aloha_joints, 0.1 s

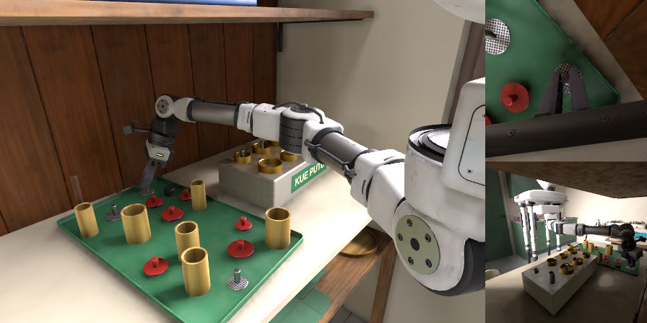R joints 24 92 -89 53 110 -74 131, 940 121 33, 11 41 -90, 97 -26 0, 11. Torso joints 528. Base. Camera 154 345 420, 75 -53 -40, -59 -81 -3
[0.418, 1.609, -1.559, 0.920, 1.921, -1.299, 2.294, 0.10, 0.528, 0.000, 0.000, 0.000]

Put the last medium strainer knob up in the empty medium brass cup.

[0.418, 1.609, -1.559, 0.920, 1.921, -1.299, 2.293, 0.00, 0.528, 0.000, 0.000, 0.000]
